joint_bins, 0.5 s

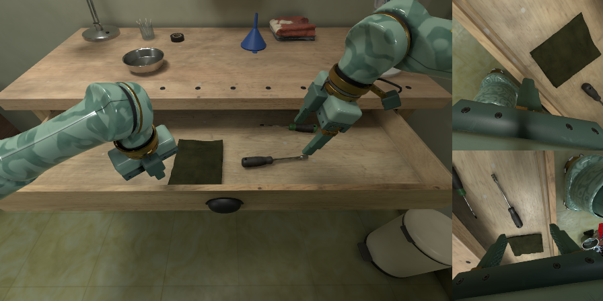R joints 112 49 -94 111 -110 93 124, 504 -176 946, 8 21 -97, -100 1 -8, 81. L joints 71 38 -60 125 121 -142 -13, 444 156 876, 15 2 -99, 59 -81 7, 0. Torso joints 233. Base. Head 0 50. Camera 190 0 1262, 64 0 -77, 0 -100 0

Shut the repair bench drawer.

128 128 128 128 128 128 128 187 135 115 98 152 104 134 98 1 128 128 128 128 128 128
